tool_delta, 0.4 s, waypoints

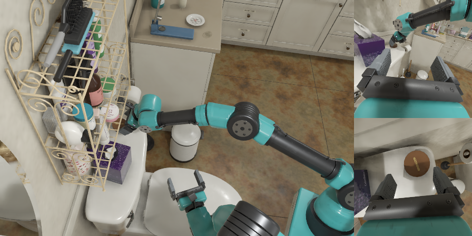R -134 1194 834, -56 82 11, 18 -1 98, 86. L 106 1076 519, -35 -11 93, 94 0 35, 94. Camera 1560, 6 81 59, 100 -8 0

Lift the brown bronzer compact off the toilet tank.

R519514521498509503497 L500500500
